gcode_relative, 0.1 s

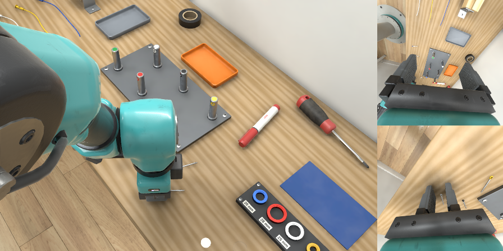R 567 -96 18, 0 0 -100, 57 82 0, 25. L 674 358 296, 0 1 -100, 99 16 0, 94. Camera 408 -373 645, 38 45 -81, 79 -61 2

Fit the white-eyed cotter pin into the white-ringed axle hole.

T1 G91 G1 X0.0 Y0.0 Z-2.6
